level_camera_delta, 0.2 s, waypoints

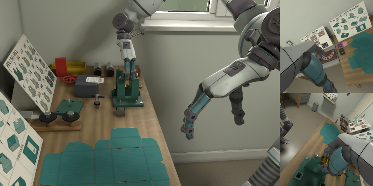R -23 607 1328, 0 100 -2, 12 -2 -99, 22, tips 21 37 153, 34 79 154, 9 80 154. L 196 386 596, 0 100 0, 94 0 34, 119, tips 21 13 152, 30 -130 154, 6 -130 154. Base. Camera 758, 2 47 88, 100 -5 0

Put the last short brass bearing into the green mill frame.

R500508500500500500485t502517495i499491497m500493498 L500500500 B500500500
